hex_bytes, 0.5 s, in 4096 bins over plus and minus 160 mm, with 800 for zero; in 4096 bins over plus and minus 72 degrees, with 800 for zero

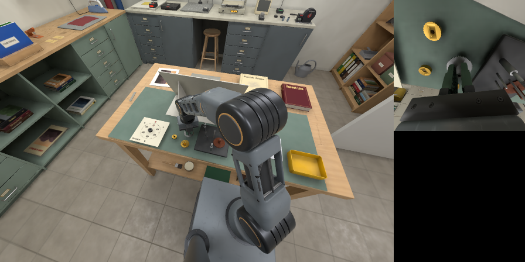R -43 578 396, 1 100 0, 97 -1 24, 11. Camera 630, 0 83 56, 100 0 0

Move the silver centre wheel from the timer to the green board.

8047FA842800800800C03
